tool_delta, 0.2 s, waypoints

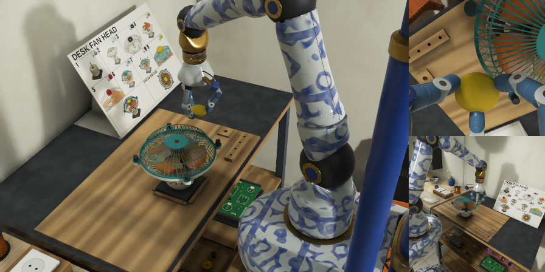R -48 759 1103, 0 100 0, -100 0 -4, 41, tips 0 -28 146, 25 15 146, -25 14 146. Base. Camera 960, -2 61 79, 100 4 0

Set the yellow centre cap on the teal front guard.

R578546495500501500485t500522490i472484484m528484484 B500500500
